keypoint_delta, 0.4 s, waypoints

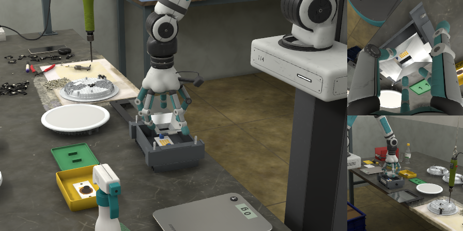R -30 612 1412, 0 100 0, -95 0 -30, 72, tips 0 -44 146, 97 -32 142, 25 36 146, -25 35 146, -93 -30 143. Camera 716, 0 39 92, 100 0 0

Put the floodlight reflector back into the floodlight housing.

R500519501486499494514499503t500507498i505498496m500493499r500494499l499500499
